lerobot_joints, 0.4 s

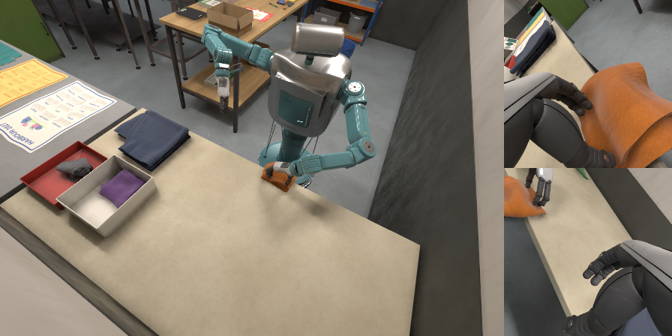R joints 146 70 -111 127 94 -60 26, 489 -230 971, 3 2 -100, 84 54 3, 60, tips 15 9 124, 21 85 125, 4 84 125. L joints 85 36 -61 78 99 -78 -52, 596 150 826, 1 -1 -100, -5 100 -1, 66, tips 15 -6 124, 21 -87 125, 4 -87 125. Torso joints 157. Base. Camera 1210 332 1684, -55 -29 -79, -55 83 7
{"right_j1.pos": 145.7, "right_j2.pos": 69.7, "right_j3.pos": -111.5, "right_j4.pos": 126.6, "right_j5.pos": 94.1, "right_j6.pos": -59.5, "right_j7.pos": 26.1, "right_grip.pos": 63, "right_thumb_x.pos": 15.5, "right_thumb_y.pos": 9.2, "right_thumb_z.pos": 124.4, "right_index_x.pos": 21.1, "right_index_y.pos": 84.7, "right_index_z.pos": 125.5, "right_middle_x.pos": 4.4, "right_middle_y.pos": 84.5, "right_middle_z.pos": 125.3, "left_j1.pos": 85.1, "left_j2.pos": 35.6, "left_j3.pos": -60.9, "left_j4.pos": 77.6, "left_j5.pos": 98.8, "left_j6.pos": -77.7, "left_j7.pos": -51.8, "left_grip.pos": 69, "left_thumb_x.pos": 15.2, "left_thumb_y.pos": -5.9, "left_thumb_z.pos": 124.2, "left_index_x.pos": 21.4, "left_index_y.pos": -87.0, "left_index_z.pos": 125.2, "left_middle_x.pos": 4.4, "left_middle_y.pos": -87.4, "left_middle_z.pos": 124.9, "t1.pos": 156.8, "forward.pos": 0.0, "left.pos": 0.0, "turn_left.pos": 0.0}

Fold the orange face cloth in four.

{"right_j1.pos": 145.7, "right_j2.pos": 69.6, "right_j3.pos": -111.4, "right_j4.pos": 126.5, "right_j5.pos": 94.1, "right_j6.pos": -59.5, "right_j7.pos": 26.1, "right_grip.pos": 63, "right_thumb_x.pos": 15.6, "right_thumb_y.pos": 9.1, "right_thumb_z.pos": 124.4, "right_index_x.pos": 21.1, "right_index_y.pos": 84.9, "right_index_z.pos": 125.5, "right_middle_x.pos": 4.4, "right_middle_y.pos": 84.7, "right_middle_z.pos": 125.3, "left_j1.pos": 83.4, "left_j2.pos": 37.8, "left_j3.pos": -60.8, "left_j4.pos": 82.8, "left_j5.pos": 98.4, "left_j6.pos": -76.8, "left_j7.pos": -49.1, "left_grip.pos": 69, "left_thumb_x.pos": 16.3, "left_thumb_y.pos": -6.1, "left_thumb_z.pos": 124.4, "left_index_x.pos": 21.8, "left_index_y.pos": -86.6, "left_index_z.pos": 125.3, "left_middle_x.pos": 4.9, "left_middle_y.pos": -87.3, "left_middle_z.pos": 125.2, "t1.pos": 156.6, "forward.pos": 0.2, "left.pos": -0.2, "turn_left.pos": 0.0}
